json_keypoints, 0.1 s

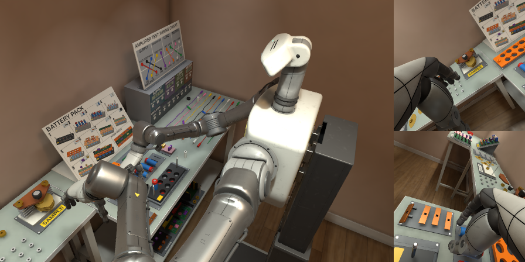R 528 130 86, -17 4 -98, 25 97 0, 19, tips 15 26 134, 16 76 135, 7 47 80, -11 44 71. L 464 402 292, 0 0 -100, -100 0 0, 104, tips 9 10 133, 25 -112 135, 7 -113 135, -11 -113 131. Base. Camera -19 739 1013, 33 -71 -62, -89 -46 5
{"right": {"points": [548.7, 125.2, 204.6, 523.2, 111.5, 86.5, 533.0, 149.4, 86.4], "thumb": [14.5, 26.2, 134.5], "index": [16.5, 75.9, 135.3], "middle": [6.7, 47.1, 80.0], "ring": [-10.9, 43.7, 71.1]}, "left": {"points": [463.6, 401.5, 412.4, 402.0, 401.7, 292.2, 525.7, 401.5, 292.5], "thumb": [8.8, 9.9, 133.1], "index": [24.9, -112.5, 134.8], "middle": [6.5, -112.6, 135.3], "ring": [-11.4, -113.3, 131.3]}, "base": [0.0, 0.0, 0.000]}

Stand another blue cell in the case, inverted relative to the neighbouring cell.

{"right": {"points": [537.0, 141.5, 200.1, 531.2, 124.4, 79.9, 538.9, 162.7, 80.4], "thumb": [14.6, 26.2, 134.5], "index": [16.3, 75.5, 135.3], "middle": [6.6, 47.2, 80.2], "ring": [-10.9, 43.6, 70.8]}, "left": {"points": [463.8, 401.7, 412.2, 402.3, 401.7, 292.1, 526.0, 401.6, 292.4]}, "base": [-0.1, 0.1, 0.000]}
